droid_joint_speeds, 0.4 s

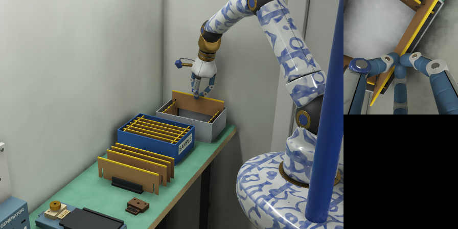R joints 10 38 -7 88 11 43 44, 615 -132 117, 21 0 -98, 40 -91 8, 1, tips 0 -11 146, 6 3 146, -7 3 146. Torso joints 518. Base. Camera -520 1029 808, 67 -61 -43, -67 -74 2

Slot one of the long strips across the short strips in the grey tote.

[0.02, 0.15, 0.02, 0.01, 0.02, -0.15, -0.03, 1.00, 0.000, -0.007, 0.004, 0.005, 0.005, 0.005, -0.008, 0.006, 0.005, 0.000, 0.000, 0.000, 0.000]
